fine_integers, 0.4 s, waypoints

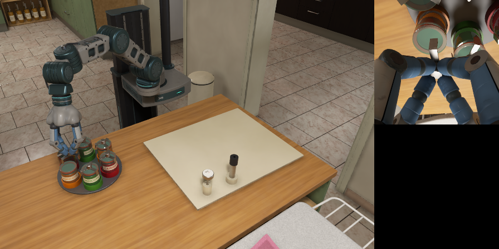R 485 -552 158, 26 -16 -95, 87 47 16, 11, tips 0 -15 156, 15 0 156, 0 15 156, -15 0 156. Base. Camera 1382 -676 847, -67 46 -58, 56 83 0
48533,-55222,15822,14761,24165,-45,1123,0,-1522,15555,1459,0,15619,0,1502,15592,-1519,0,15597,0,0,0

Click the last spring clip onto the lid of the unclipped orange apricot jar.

47885,-56790,13592,14870,24027,-150,48,0,236,14531,-1410,0,13682,0,-1251,13750,1312,0,13741,9,-7,0
